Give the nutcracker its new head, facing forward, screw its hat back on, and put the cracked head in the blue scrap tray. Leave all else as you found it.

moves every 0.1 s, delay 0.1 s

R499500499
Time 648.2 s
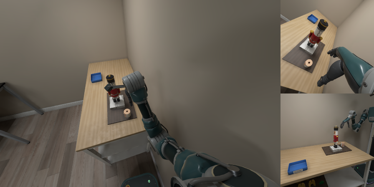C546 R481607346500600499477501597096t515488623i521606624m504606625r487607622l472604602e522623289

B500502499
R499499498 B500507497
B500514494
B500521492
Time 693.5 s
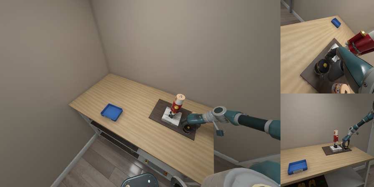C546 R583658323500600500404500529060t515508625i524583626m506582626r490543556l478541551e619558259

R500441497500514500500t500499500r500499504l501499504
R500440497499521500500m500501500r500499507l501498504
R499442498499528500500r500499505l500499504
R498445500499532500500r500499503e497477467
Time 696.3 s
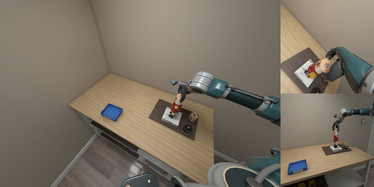C546 R561611351500600500522500598062t515509625i524586625m506586625r490540566l479539560e617557268

R499504499
hold
R499500498
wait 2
Rt500502500i500498500m500497500
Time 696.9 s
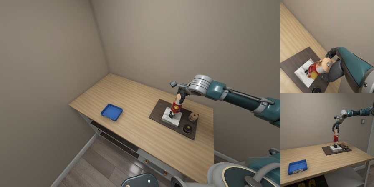C546 R561613351500600500522500598064t515508625i524586626m506586625r490540566l479539560e617557269

Rt500508500i500492500m500492500
Rt500512500i500489500m500488500
Rt500501500i500500499m500499500
Rt500507499i500498499m500498499r500500499l500500499
Rt501517497i499494499m500493498r500500497l500500497
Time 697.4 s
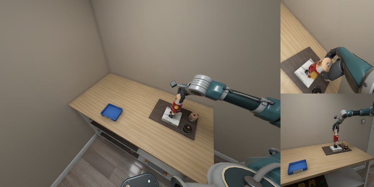C546 R561613351500600500522500598049t515515625i524578625m506578625r490540566l479539560e617557269

Rt502529493i499485498m500486496l501500497
Rr500500497
R499497499t502528493i499486498m500485497r500500497l501501497
R499488499
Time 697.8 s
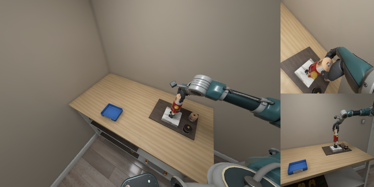C546 R561613351500600500522500598045t515518624i524577625m506578624r490540563l479539557e617557269

R499477499t502528493r500500497
R499471499r500500497l500500498
R499469499t502527493i498488498l500500498
R499469499t502526494i499489498m500487496r500501497l500501498
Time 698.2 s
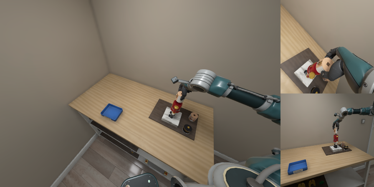C546 R561605351500600500522500598044t515517624i524576625m506577625r490540560l479540554e617556268

R497469499t502524494
R486472503500499500500t501524495m500488497l500501499
R472479509t501523495i498490498r500501499l500501499e488508531
R457496515500498499500e479515543
